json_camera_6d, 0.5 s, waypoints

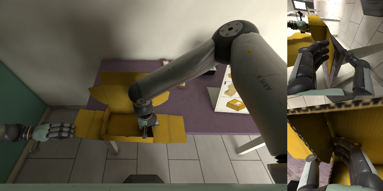R 30 161 686, 14 53 84, -99 4 14, 0, tips 0 -7 141, 23 1 142, 0 5 144, -23 3 145. L -364 192 646, 89 15 43, -43 60 67, 32, tips 0 25 145, 23 -24 146, 0 -24 146, -23 -24 146. Base. Head 0 52. Camera 659, 0 -61 -79
{"right": {"position": [0.030, 0.161, 0.686], "rotation": [-0.039, 0.848, -0.528, -0.990, 0.041, 0.138], "gripper": 0.000, "thumb": [0.000, -0.007, 0.141], "index": [0.023, 0.001, 0.142], "middle": [0.000, 0.005, 0.144], "ring": [-0.023, 0.003, 0.145]}, "left": {"position": [-0.364, 0.192, 0.646], "rotation": [0.157, 0.783, -0.602, -0.430, 0.603, 0.672], "gripper": 0.032, "thumb": [0.000, 0.025, 0.145], "index": [0.023, -0.024, 0.146], "middle": [0.000, -0.024, 0.146], "ring": [-0.023, -0.024, 0.146]}, "base": [0.000, 0.000, 0.000], "head": [0.000, 0.909]}

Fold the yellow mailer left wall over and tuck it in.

{"right": {"position": [0.033, 0.165, 0.692], "rotation": [-0.038, 0.851, -0.524, -0.989, 0.043, 0.142], "gripper": 0.000, "thumb": [0.000, 0.007, 0.133], "index": [0.023, -0.007, 0.140], "middle": [0.000, -0.004, 0.140], "ring": [-0.023, -0.005, 0.141]}, "left": {"position": [-0.338, 0.153, 0.618], "rotation": [0.110, 0.788, -0.606, -0.494, 0.573, 0.654], "gripper": 0.032, "thumb": [0.000, 0.025, 0.145], "index": [0.023, -0.024, 0.146], "middle": [0.000, -0.024, 0.147], "ring": [-0.023, -0.023, 0.147]}, "base": [0.000, 0.000, 0.000], "head": [0.001, 0.909]}
